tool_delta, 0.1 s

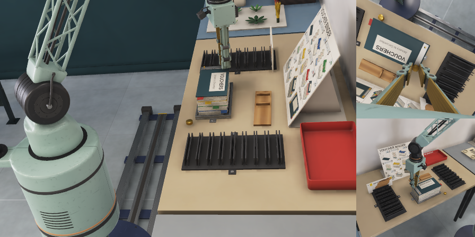R 69 817 1571, 0 100 0, -17 0 99, 24. Camera 942, -8 56 83, 99 13 0

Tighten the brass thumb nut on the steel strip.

R500500500500500536477
